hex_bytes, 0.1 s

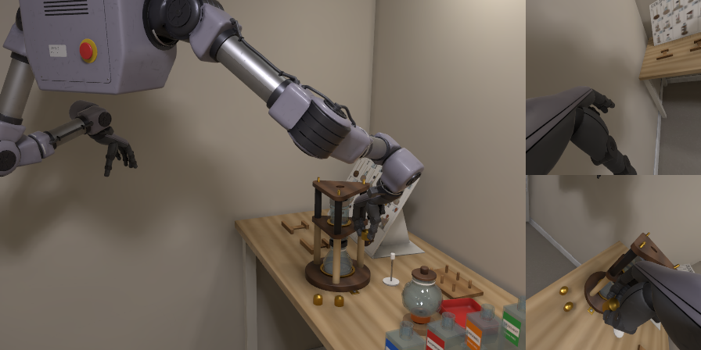R 262 498 1196, 0 100 0, -46 0 89, 18, tips 15 31 124, 22 63 125, 5 64 125, -12 43 55, -28 40 50. L -470 415 1558, 1 100 0, -47 0 -88, 96, tips 15 12 123, 26 -105 124, 5 -106 125, -16 -106 122, -40 -102 103. Base. Camera 706, 0 27 96, 100 1 0

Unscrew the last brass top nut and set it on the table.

88E7948F78018038A7F82800800800800800800800800800800800800800800800800800800800800800000800800800800800800800800800800800800800800800800800800
